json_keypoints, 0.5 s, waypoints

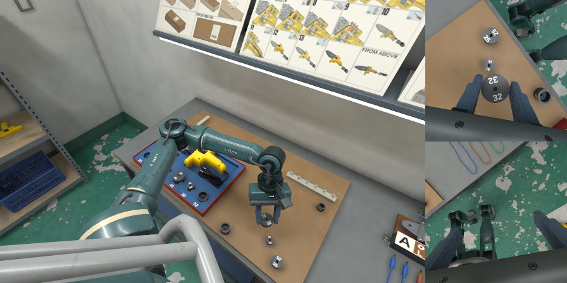R 382 -292 1158, 0 0 -100, 0 -100 0, 110. L 414 155 921, -15 -31 -94, -89 46 -1, 41. Base. Camera 152 -43 1561, 30 64 -71, 89 -46 -4
{"right": {"points": [381.7, -292.2, 1278.4, 381.7, -227.0, 1158.5, 381.7, -357.0, 1158.3]}, "left": {"points": [433.0, 191.9, 1034.0, 387.3, 169.2, 921.2, 441.5, 140.8, 921.5]}, "base": [0.0, 0.0, 0.000]}

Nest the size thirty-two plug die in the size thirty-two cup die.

{"right": {"points": [381.5, -292.1, 1278.6, 381.6, -227.1, 1158.6, 381.5, -357.1, 1158.6]}, "left": {"points": [335.6, 368.8, 1033.0, 294.4, 343.9, 920.4, 338.3, 320.8, 920.4]}}
